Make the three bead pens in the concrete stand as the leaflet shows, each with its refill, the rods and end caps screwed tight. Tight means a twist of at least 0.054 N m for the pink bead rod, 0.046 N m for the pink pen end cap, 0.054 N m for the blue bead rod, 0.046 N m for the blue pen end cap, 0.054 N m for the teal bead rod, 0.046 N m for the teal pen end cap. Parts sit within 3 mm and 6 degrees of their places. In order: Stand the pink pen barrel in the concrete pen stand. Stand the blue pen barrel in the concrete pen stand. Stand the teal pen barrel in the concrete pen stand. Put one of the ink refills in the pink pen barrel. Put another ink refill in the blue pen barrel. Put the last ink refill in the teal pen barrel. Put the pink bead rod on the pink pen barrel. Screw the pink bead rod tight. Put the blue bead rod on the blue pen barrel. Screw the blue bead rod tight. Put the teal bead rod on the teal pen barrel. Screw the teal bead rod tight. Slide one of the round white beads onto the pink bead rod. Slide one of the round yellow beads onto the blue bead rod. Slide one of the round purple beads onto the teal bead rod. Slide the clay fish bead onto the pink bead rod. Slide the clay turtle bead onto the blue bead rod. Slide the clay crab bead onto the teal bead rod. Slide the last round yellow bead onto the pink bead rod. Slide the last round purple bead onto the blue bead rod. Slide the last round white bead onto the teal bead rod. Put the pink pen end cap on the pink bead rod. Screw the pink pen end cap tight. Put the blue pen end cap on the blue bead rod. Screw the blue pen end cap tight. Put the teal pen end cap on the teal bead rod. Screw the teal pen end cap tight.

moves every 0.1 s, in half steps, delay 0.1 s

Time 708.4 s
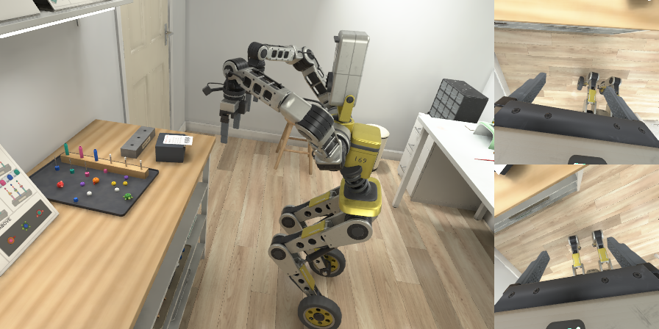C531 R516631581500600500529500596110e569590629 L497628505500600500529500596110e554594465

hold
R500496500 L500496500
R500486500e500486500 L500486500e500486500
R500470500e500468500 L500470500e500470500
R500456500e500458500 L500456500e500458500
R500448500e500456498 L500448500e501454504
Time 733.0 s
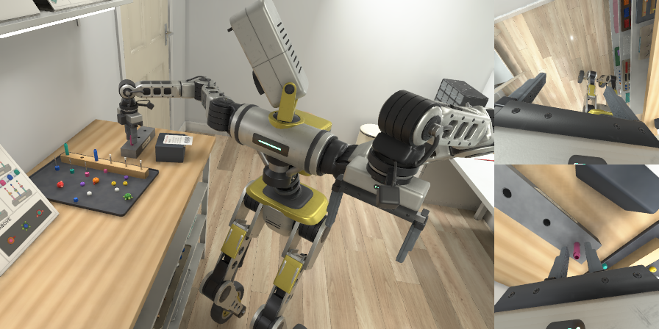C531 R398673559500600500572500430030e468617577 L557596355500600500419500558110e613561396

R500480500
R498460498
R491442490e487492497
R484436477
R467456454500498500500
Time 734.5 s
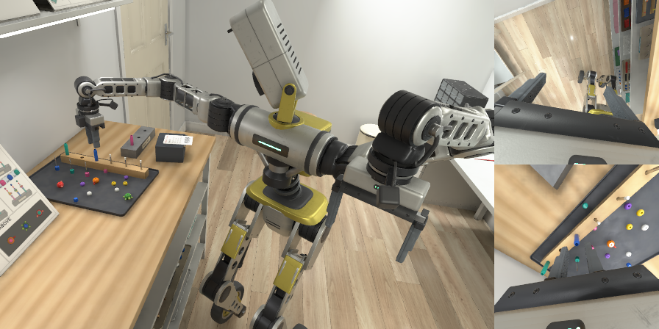C531 R374662526500600500574500433030e438613559 L557596355500600500419500558110e613562396

R500500502500498500500
hold
hold
hold
R502514502
R502530502
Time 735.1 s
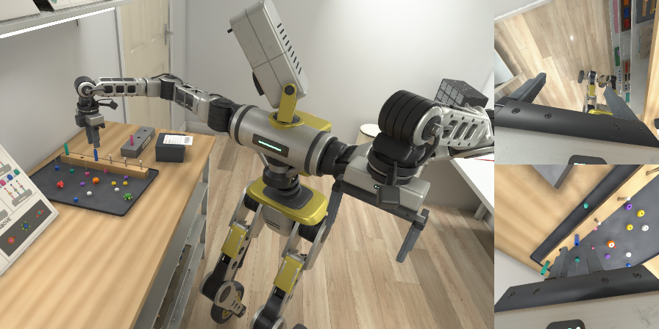C531 R374663526500600500575500434030e438612559 L557596355500600500419500558110e613562396

R502540502
R500540502
R500534502
R500526500
hold
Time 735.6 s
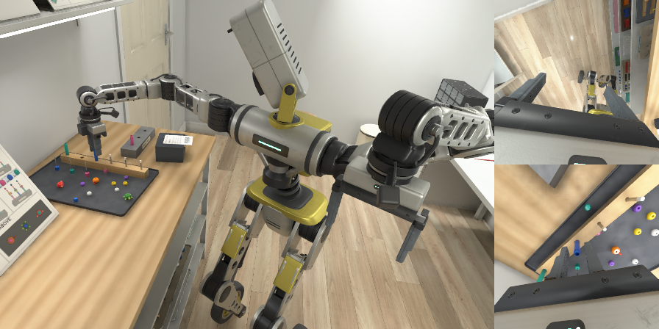C531 R374672527500600500575500434030e438612560 L557596355500600500419500558110e612562396

hold
R500500500
hold
R500500500500500500478
hold
hold
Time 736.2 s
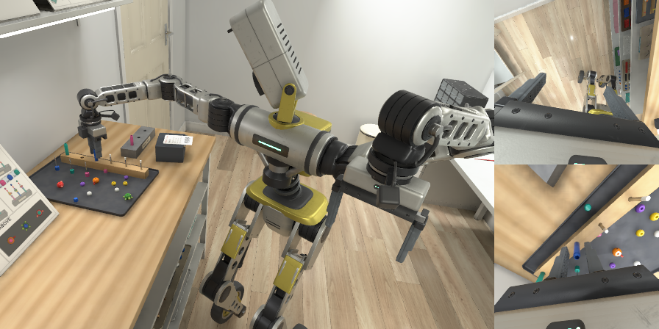C531 R374673527500600500575500434011e438612560 L557596355500600500419500558110e612562396

hold
R500498500
R500480500
R500458500
R503432505
R507420515
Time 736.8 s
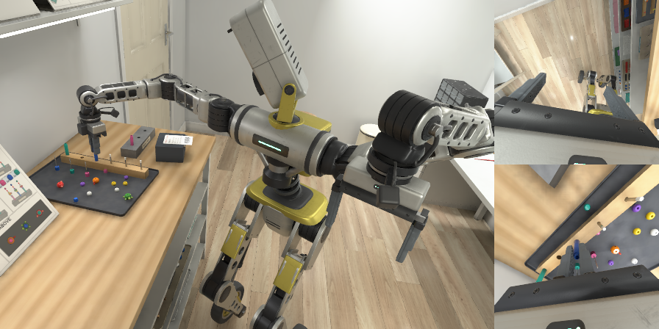C531 R375667527500600500575500434011e439612560 L557596355500600500419500558110e613562396

R520428541e522508515
R533446564500498500500
R544466584
R548478594500498498500e564478545 Le500500502
R549488596500498498500e571468543
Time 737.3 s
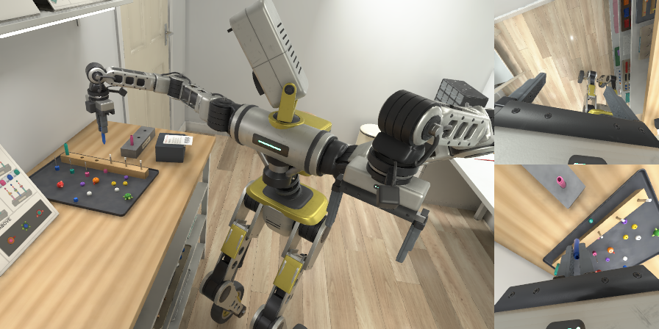C531 R382652542500600500575500434011e450612569 L557596355500600500419500558110e613561396

R548498594500496500500e570470537
R548512594500496500500e569478531
R548524594
R545530590502498500500
R541532581
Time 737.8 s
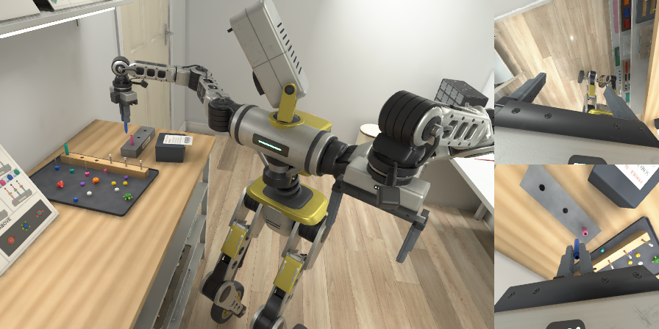C531 R395654567500600500577500436011e468607577 L557596355500600500419500558110e613561396

R527532553500498500500
R512530526
R504520509
hold
hold
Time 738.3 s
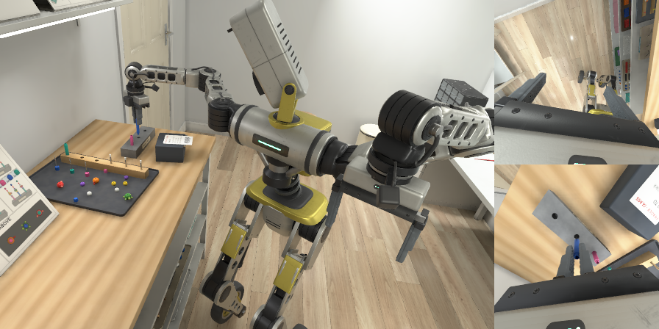C531 R400661577500600500578500437011e472608578 L557596355500600500419500558110e613561396

hold
hold
R500510500
R500520500e498514500
R500522500
R500522500
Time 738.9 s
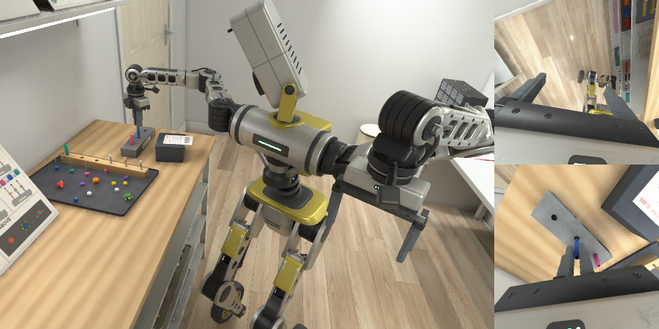C531 R400664577500600500578500437011e472610578 L557596355500600500419500558110e613561396

R500530500
R500536500
R500532500
R500524500
R500512500
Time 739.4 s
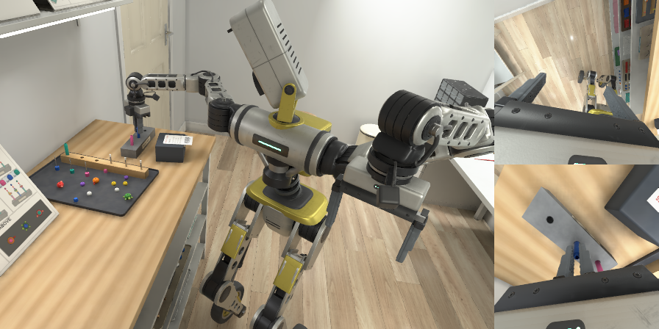C531 R400672577500600500578500437011e472612578 L557596355500600500419500558110e612561396

R500504500
hold
hold
R500500500500500500519
hold
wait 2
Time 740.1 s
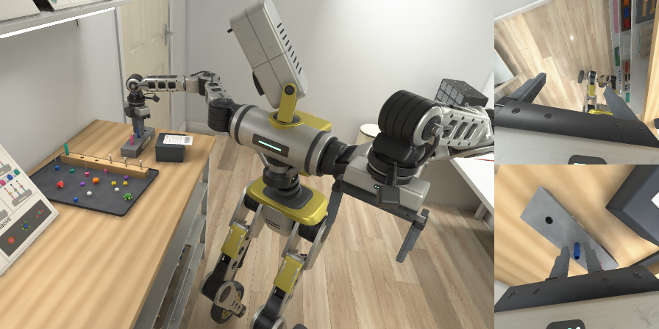C531 R400672577500600500578500437030e472612578 L557596355500600500419500558110e612561396

R500490500
R500472500
R500452498500498500500e500490500
R495436495500496500500e494486499 Le500500500
R485442487502488500500
